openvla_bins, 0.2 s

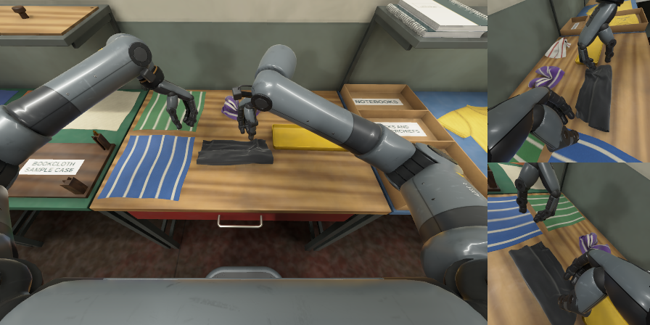R 13 -95 576, -1 80 60, -37 -56 74, 29, tips 17 24 124, 26 70 125, 6 70 125, -15 70 121. L -188 -125 587, 0 85 52, -71 37 -60, 21, tips 17 -28 124, 25 -66 125, 6 -66 125, -14 -66 121. Base. Head 0 55. Camera 1306, 0 -57 -82

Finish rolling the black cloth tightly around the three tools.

120 133 128 139 137 135 89 128 126 128 128 129 128 128 129 128 128 129 128 128 128 128 128 128 128 57 128 128 128 128 128 128 128 128 128 128 128 128 128 128 128 128 128
